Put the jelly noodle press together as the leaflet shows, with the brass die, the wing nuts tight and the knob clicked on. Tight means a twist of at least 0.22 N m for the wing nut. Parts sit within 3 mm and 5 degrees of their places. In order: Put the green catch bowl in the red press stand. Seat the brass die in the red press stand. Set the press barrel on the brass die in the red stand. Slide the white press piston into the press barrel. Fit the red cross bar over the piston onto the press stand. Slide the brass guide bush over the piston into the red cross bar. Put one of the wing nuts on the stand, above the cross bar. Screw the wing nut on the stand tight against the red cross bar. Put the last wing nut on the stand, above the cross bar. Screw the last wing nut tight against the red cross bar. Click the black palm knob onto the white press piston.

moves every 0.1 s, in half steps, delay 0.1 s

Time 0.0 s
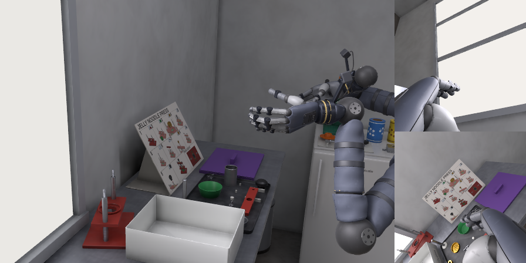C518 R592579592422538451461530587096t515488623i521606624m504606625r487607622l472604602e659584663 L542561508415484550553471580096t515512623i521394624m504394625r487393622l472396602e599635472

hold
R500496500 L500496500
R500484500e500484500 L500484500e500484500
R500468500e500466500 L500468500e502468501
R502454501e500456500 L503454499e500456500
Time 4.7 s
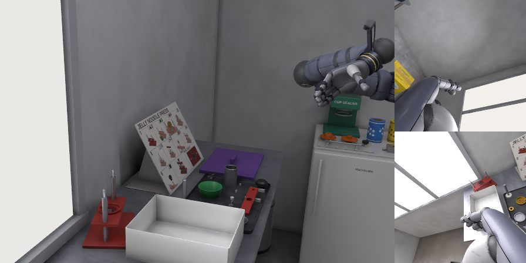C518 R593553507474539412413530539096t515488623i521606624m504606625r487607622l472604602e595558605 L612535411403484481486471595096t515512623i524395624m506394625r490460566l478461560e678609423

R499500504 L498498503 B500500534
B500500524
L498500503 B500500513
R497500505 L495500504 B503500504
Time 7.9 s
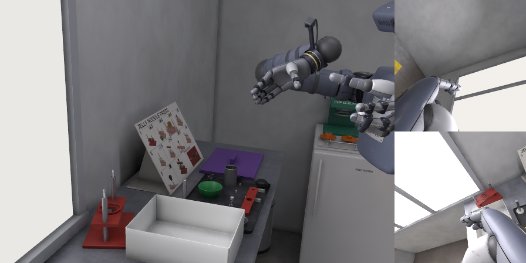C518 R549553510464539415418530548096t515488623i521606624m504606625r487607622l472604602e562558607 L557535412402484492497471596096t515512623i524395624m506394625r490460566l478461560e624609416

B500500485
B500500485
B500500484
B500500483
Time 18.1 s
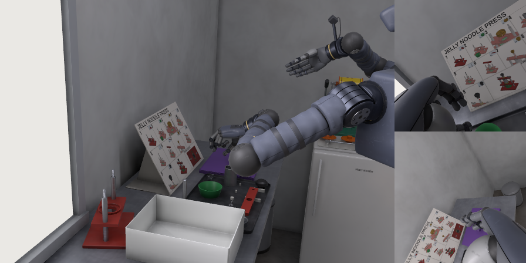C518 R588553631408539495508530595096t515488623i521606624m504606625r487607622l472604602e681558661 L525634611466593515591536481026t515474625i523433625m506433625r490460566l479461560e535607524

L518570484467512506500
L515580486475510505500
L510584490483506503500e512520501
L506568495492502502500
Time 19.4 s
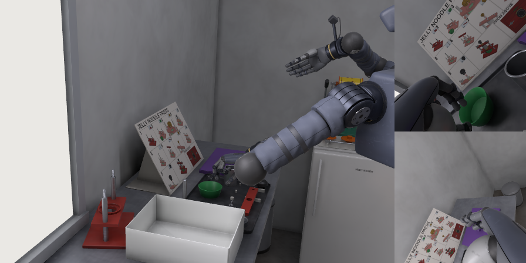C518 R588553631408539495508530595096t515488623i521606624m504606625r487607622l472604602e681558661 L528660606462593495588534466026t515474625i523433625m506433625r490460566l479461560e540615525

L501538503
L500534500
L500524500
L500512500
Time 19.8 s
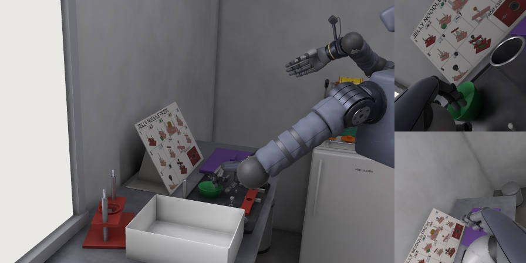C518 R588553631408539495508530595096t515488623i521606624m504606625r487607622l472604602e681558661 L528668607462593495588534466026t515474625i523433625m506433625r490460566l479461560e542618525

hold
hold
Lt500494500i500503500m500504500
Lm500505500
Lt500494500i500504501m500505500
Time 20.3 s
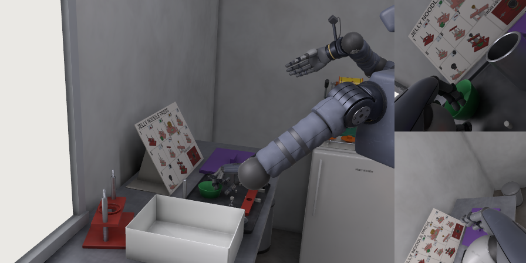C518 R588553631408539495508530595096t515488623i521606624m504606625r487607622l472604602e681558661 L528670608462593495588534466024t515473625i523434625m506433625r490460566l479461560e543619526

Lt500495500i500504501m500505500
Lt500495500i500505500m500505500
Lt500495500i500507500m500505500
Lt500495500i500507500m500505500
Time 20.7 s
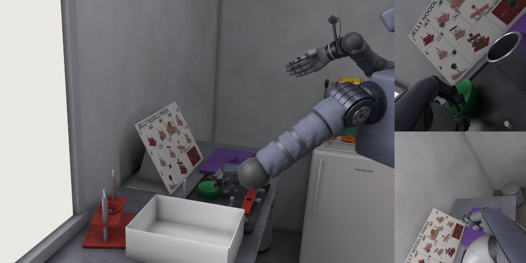C518 R588553631408539495508530595096t515488623i521606624m504606625r487607622l472604602e681558661 L528670607462593495588534466011t515465625i523439626m506440626r490460566l479461560e543619526

Lt500495500i500506500m500505500
Lt500495500i500506500m500505500
Lt500497499i500504499m500501499
Lt501489496i499507497m500504497r500500499l500500499
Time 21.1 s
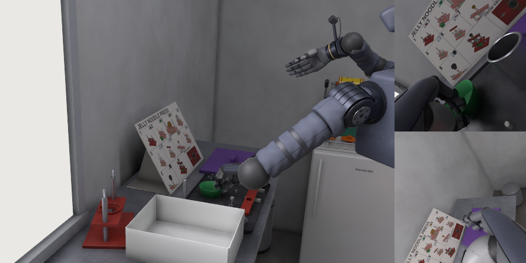C518 R588553631408539495508530595096t515488623i521606624m504606625r487607622l472604602e681558661 L528669608462593495588534466002t515462625i524444627m506445626r490460566l479461560e543619526

Lt502480492i498510495m499507495r500500497l500500497
Lt504474489m499510494l501500497
Lt503481493i499504497m499507497r500500497
Lt503483494i498506497r500500497l501499498
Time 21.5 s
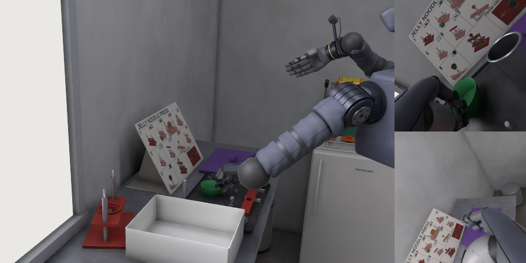C518 R588553631408539495508530595096t515488623i521606624m504606625r487607622l472604602e681558661 L528670608462593495588534466000t514461625i524447626m506445625r490460563l479461557e543619525

Lt502485494m500509496l501500498
Lr500500497l500500498
L500496500i498508497r500500497l500500498
L498476499
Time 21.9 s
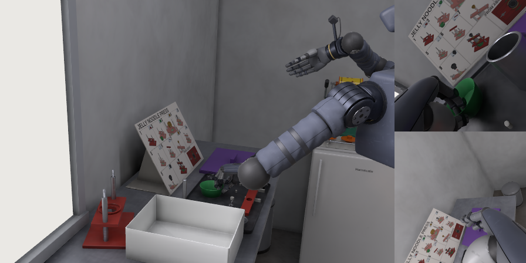C518 R588553631408539495508530595096t515488623i521606624m504606625r487607622l472604602e681558661 L528670607462593495588534466000t515460624i524446626m507444626r490460560l479460555e543619525

L492456497500498500500r500499498l500499498e484480499
L469460486500486500500e484478499
L442476475500472500500e490486500
L427490469500464500500t503485495r500499499l500499498e494490501
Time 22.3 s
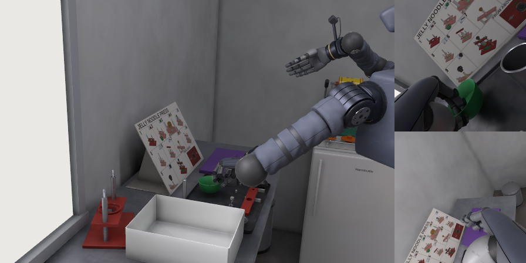C518 R588553631408538495508530595096t515488623i521606624m504606625r487607622l472604602e681558661 L525663606463593493589534469000t515460624i524446626m507444625r490459558l479459553e540615525

L422498469500462500500e495494504
L422500469500462500500
L424498470500464500500r499499499
L424498470502464501500t503482493i498509496m499510495
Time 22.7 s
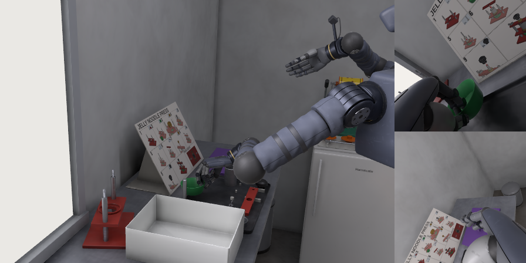C518 R588553631408539495508530595096t515488623i521606624m504606625r487607622l472604602e681558661 L509662599466593483594533495000t515460624i524446626m507444625r490458557l478459551e539614526

L425500468502464501500t502485494i498508497m499509496r499499499
L423502467500464500500t502484494
L422502469499464502500t503482493i497509497m498510495
L422506469499464502500t503480492i497511496m498511494e497494537
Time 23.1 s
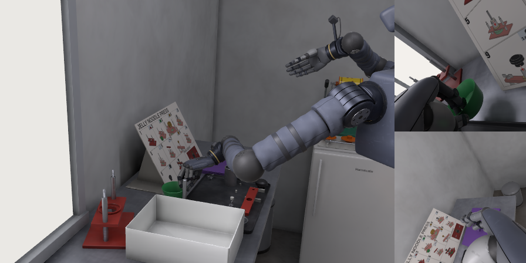C518 R588553631408539495508530595096t515488623i521606624m504606625r487607622l472604602e681558661 L492662592472593475592533522000t515460624i524446626m507444626r489458556l478458551e539614529

L422508469502464501500t503479491m499512493e495492543
L425510471502464501500m500511494e499494548
L433510471499468502500i498511495
L451506479499478502500
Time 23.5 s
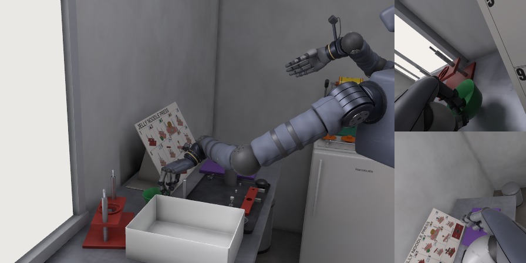C518 R588553631408539495508530595096t515488623i521606624m504606625r487607622l472604602e681558661 L475664585480593469582533546000t515460624i524446626m506445625r489457556l478458551e538613539

L472502488500486500500
L486500495t503482493i498509496m499510495
Lt502485495i498508497m499508496
hold
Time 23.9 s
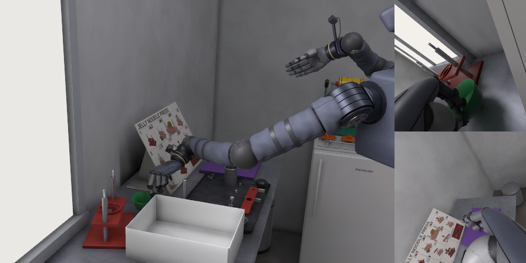C518 R588553631408539495508530595096t515488623i521606624m504606625r487607622l472604602e681558661 L467665581485593467576533556000t515460624i524446626m506445625r489457556l478458551e538611546

L502500501501500503500
hold
hold
hold
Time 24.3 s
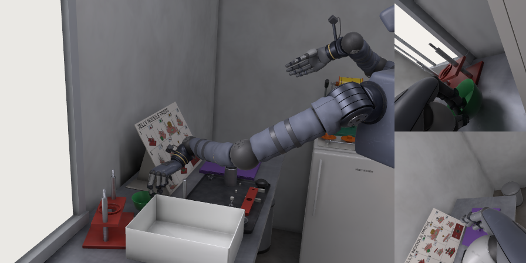C518 R588553631408539495508530595096t515488623i521606624m504606625r487607622l472604602e681558661 L467665582483593467576534556000t515460625i524446626m506445625r489457556l478458551e539612546

hold
hold
L503498499
hold
L500498500
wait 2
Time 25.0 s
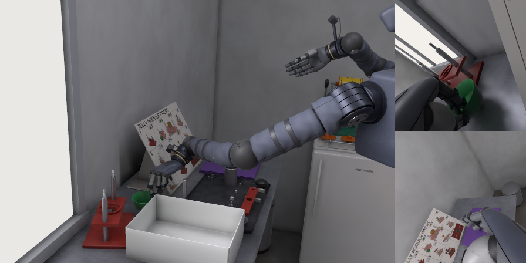C518 R588553631408539495508530595096t515488623i521606624m504606625r487607622l472604602e681558661 L468665582483593467576534556000t515460625i524446626m506445625r489457556l478458551e539612545

L490502483497502501500
L478504465496502502500
L471504454498502503500
L469504453497504505500
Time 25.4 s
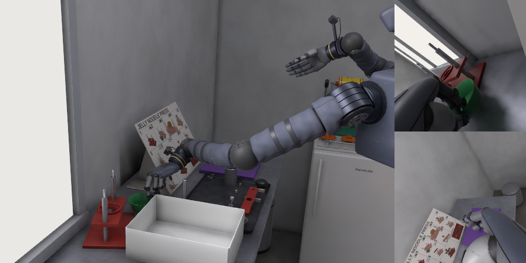C518 R588553632408539495508530595096t515488623i521606624m504606625r487607622l472604602e681558661 L464666577482592465576535555000t515460625i524446626m506445625r489457556l478458551e538611543

L472504452
L475504451498500503500
L478502451499498502500
L481502450500496500500
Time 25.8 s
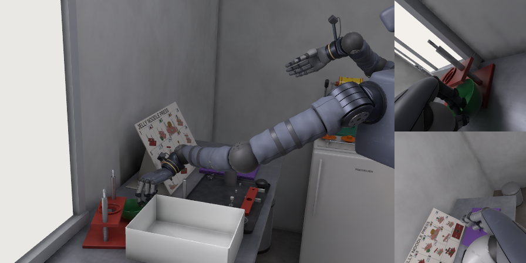C518 R588553631408539495508530595096t515488623i521606624m504606625r487607622l472604602e681558661 L458667566479591464576538553000t515460625i524446626m506445625r489457556l478458551e537610537

L485504458500488500500
L489508470500482500500
L493506486500486500500t502483494m500509496
L496502492499490502500t502484494
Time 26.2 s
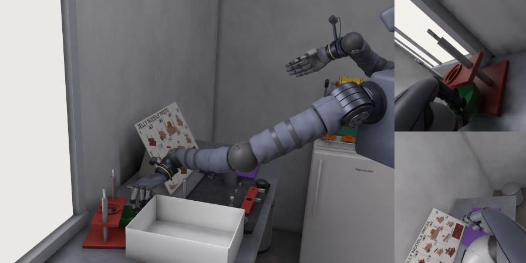C518 R588553631408539495508530595096t515488623i521606624m504606625r487607622l472604602e681558661 L455668558483591462571538560000t515460625i524446626m506445625r489457556l478458551e536610536

L498502496499494502500m499508496
L498502496500496500500t501488496i498506498m499506497
Lt500496499i499502499m499502499
L499502497t500501500i500499500m500499500
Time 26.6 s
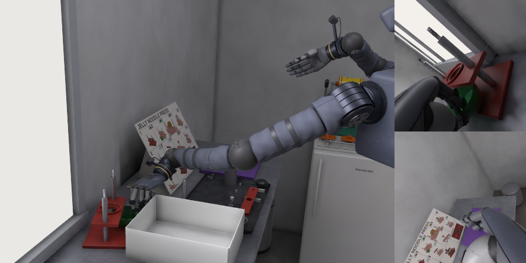C518 R588553631408538495508530595096t515488623i521606624m504606625r487607622l472604602e681558661 L454668557484591461568538563000t515460625i524446626m507444625r489457556l478458551e536610539

Lt500502500i500498500m500498500
Lt500503500i500497500m501497500
Lt500504500i500495500m501496500
Lt500506500i500494500m500495500r500500503l500501504
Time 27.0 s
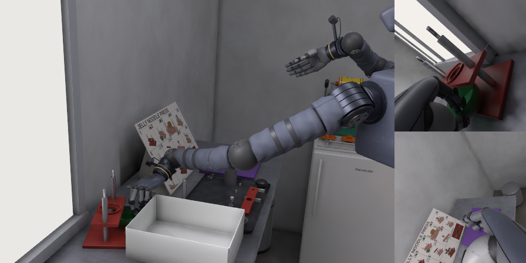C518 R588553631408539495508530595096t515488623i521606624m504606625r487607622l472604602e681558661 L454668557485591461568538563006t515463625i524443626m507442626r489457556l478458551e536610539

Lt500504500i500496500r500501504l500501503
Lm499499500r500502507l501502506
Lr500501504l500500503
L500498500t500503500i500497500m500498500r500499503l500500503
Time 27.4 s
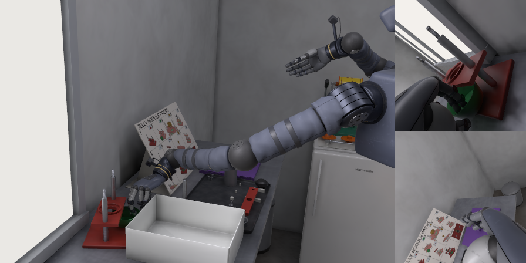C518 R588553631408539495508530595096t515488623i521606624m504606625r487607622l472604602e681558661 L454668557485591461568538563015t515468625i524438626m507438626r490459562l478460555e536610539

L501486498499500502500r500500502l500500502
L505474496497502505500
L505468496498504506500t500504500i500497500m500497500r500500502
L505466493498504506500r500500502l501500501
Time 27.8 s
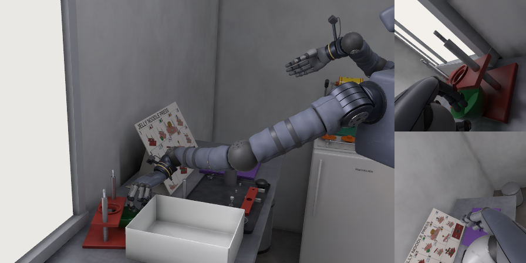C518 R588553631408539495508530595096t515488623i521606624m504606625r487607622l472604602e681558661 L455665557482590460568541562020t515470625i524436626m507436626r490459564l478460558e536609536

L503468495497502505500t500505500i500495500m500495500e492484476
L503472495497502505500t500502500i500498500m500498500r500501501l501500501
L505480496497502505500t500505500i500495500m500495500
L505488496497504505500t500502500i500498500m500498500
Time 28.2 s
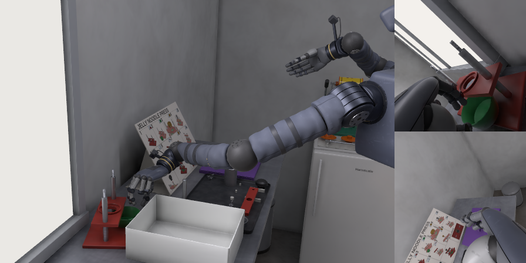C518 R588553631408539495508530595096t515488623i521606624m504606625r487607622l472604602e681558661 L455658555477588459567545559028t515475625i524432626m507432626r490459566l479460559e534607530

L503494495497504505500t500506500i500494500m500494500
L502498494497502505500t500502500i500498500m500498500
L501502496497502505500t500507500i500494500m500494500
L499504497497502505500t500502500i500498500m500498500
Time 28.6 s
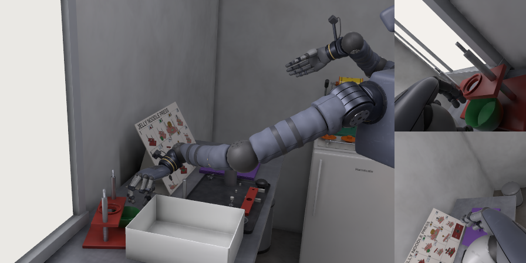C518 R588553631408539495508530595096t515488623i521606624m504606625r487607622l472604602e681558661 L456657554473586457567549557038t515479625i524427626m507427626r490460566l479460559e534606528

L497504498498502503500t501507500i500493500m500493500
L497504498498502503500t501502500i500498500m500498500
L498504496499502504500t500507500i500493500m500493500
L498504496499502504500t500502500i500498500m500498500
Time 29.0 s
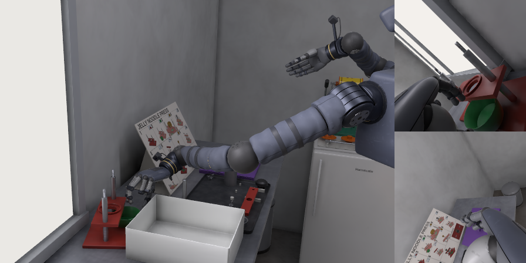C518 R588553631408539495508530595096t515488623i521606624m504606625r487607622l472604602e681558661 L455658554470585456566552555048t515485625i524421626m507421626r490460566l479460559e535607527

L495504497498502503500t500507500i500493500m500493500
L497506498498502503500t500503500i500498500m500497500
L497504498498502503500t500507500i500493500m500493500
L495504497i500496500m500497500
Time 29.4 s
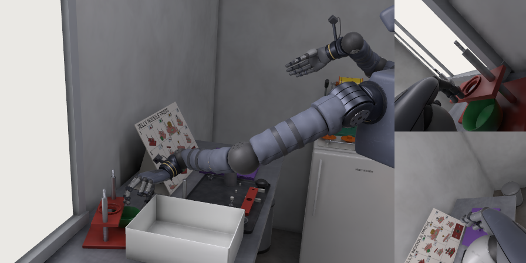C518 R588553631408539495508530595096t515488623i521606624m504606625r487607622l472604602e681558661 L454659553467583456565554553060t515490625i524416626m507415626r490460566l479460559e535607527

L493504495499502502500t500507500i500493500m500494500
L493502495m500495500
L496502495499500502500t500506500i500495500m500494500
L498502496t500506499i500495499m499494499
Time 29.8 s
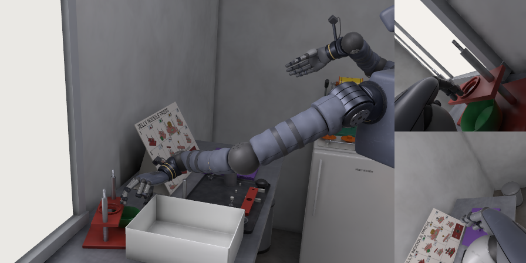C518 R588553631408539495508530595096t515488623i521606624m504606625r487607622l472604602e681558661 L453660552465582455565555552074t515497625i524409626m507409626r490460566l479460559e535608527

L497504498t500505499i500495499
L495504497m500497500
L490502493
L482500490
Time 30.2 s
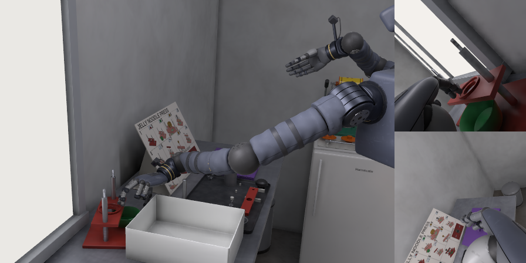C518 R588553631408539495508530595096t515488623i521606624m504606625r487607622l472604602e681558661 L452661551465582455565556552084t515503624i524404625m506403625r490460566l479460559e535608528

L479500488
L479500488
L479498488
L479498488
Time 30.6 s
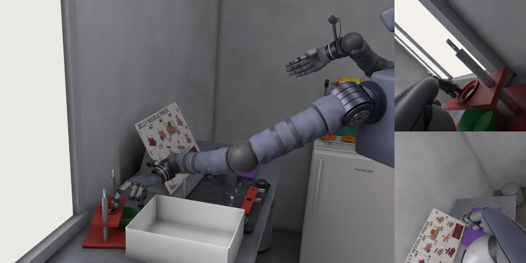C518 R588553631408539495508530595096t515488623i521606624m504606625r487607622l472604602e681558661 L447661549465582455565556552085t515503624i524403625m507403625r490460566l479460559e535608529

L481500489
L482500490
hold
hold
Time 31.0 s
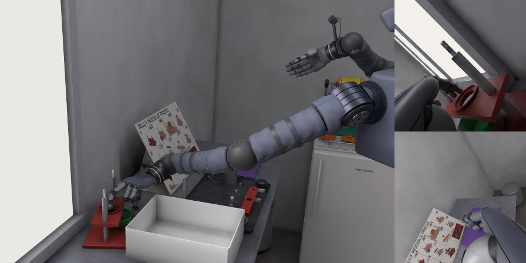C518 R588553631408539495508530595096t515488623i521606624m504606625r487607622l472604602e681558661 L443661546465582455565556552085t515503624i524403625m507403625r490460566l479460559e535607532

hold
hold
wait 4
L498500506
L495500511
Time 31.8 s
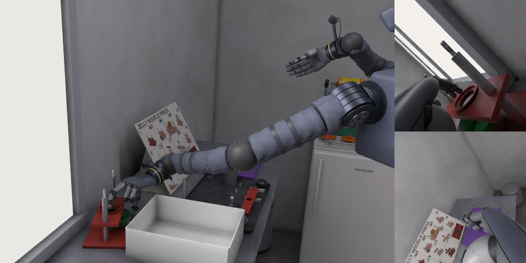C518 R588553631408539495508530595096t515488623i521606624m504606625r487607622l472604602e681558661 L443661546465582455565556552085t515503624i524403625m507403625r490460566l479460559e535607532

L492498509
L489498498
L487500491
L485500490
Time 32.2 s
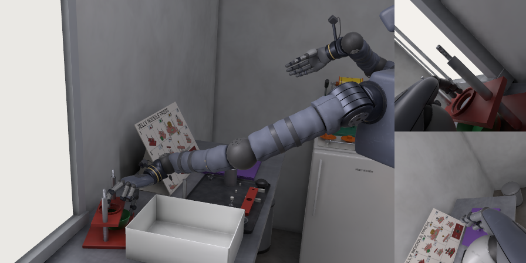C518 R588553632408539495508530595096t515488623i521606624m504606625r487607622l472604602e681558661 L441661547465582455565556552085t515503624i524403625m507403625r490460566l479460559e535607535

L490500490
L490500493
hold
hold
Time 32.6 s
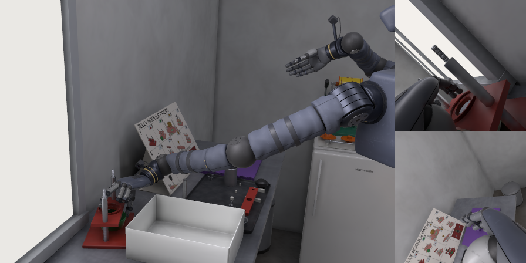C518 R588553631408539495508530595096t515488623i521606624m504606625r487607622l472604602e681558661 L438661545465582455565556552085t515503624i524403625m507403625r490460566l479460559e535607537

hold
L501500498
hold
L499498494
L498498492
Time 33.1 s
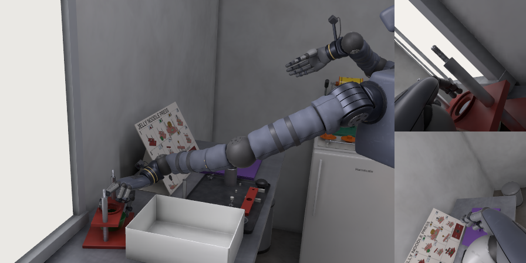C518 R588553631408539495508530595096t515488623i521606624m504606625r487607622l472604602e681558661 L438661545465582455565556552085t515503624i524403625m507403625r490460566l479460559e535607537

L498500492
L498500492
hold
L499498497
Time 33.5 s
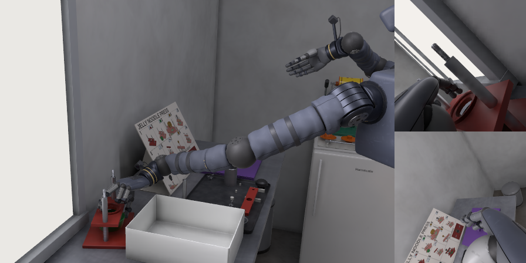C518 R588553631408539495508530595096t515488623i521606624m504606625r487607622l472604602e681558661 L438661544465582455565556552085t515503624i524403625m507403625r490460566l479460559e534606536

hold
hold
hold
L512482508t500495501i500505501m500504500
L523462516m500505500
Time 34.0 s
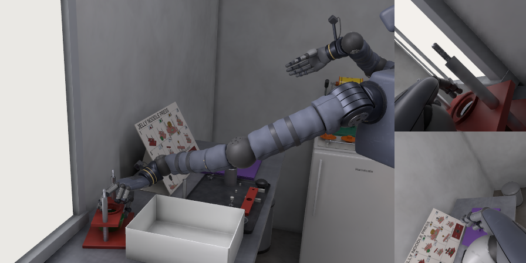C518 R588553631408539495508530595096t515488623i521606624m504606625r487607622l472604602e681558661 L438660544465582455565556552085t515503624i524403625m507403625r490460566l479460559e534606536

L528434516t500495500
L524412514500502500500t500495500i499502500m500501500
L518400510502502501500t500499500m500501500e483454450
L519404508506504499500t500494501i499503500m500505500r500500499e485450451
